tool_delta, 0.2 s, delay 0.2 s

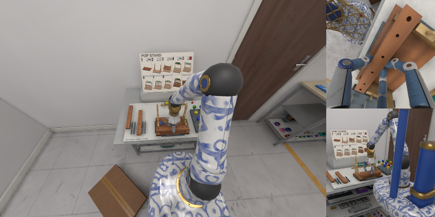R 66 677 393, 0 100 -8, -7 8 99, 24, tips 0 -27 146, 9 13 141, -10 13 141. Base. Camera 738, 0 77 64, 100 0 0

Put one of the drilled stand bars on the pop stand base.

R500500505500500500485t500520492i493488494m507488494 B500500500
